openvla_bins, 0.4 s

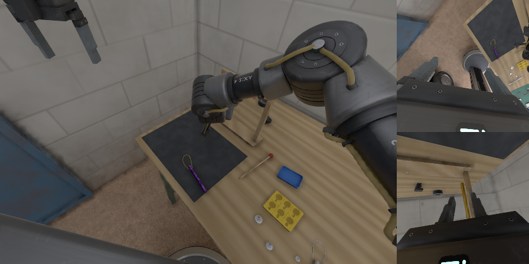R 89 -92 692, 24 -15 96, -95 -24 20, 36. L -286 -175 379, 0 66 75, 98 15 -13, 110. Camera 597, 0 -66 -75

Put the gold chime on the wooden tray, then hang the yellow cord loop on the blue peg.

129 129 137 132 129 127 84 128 128 128 128 128 128 255
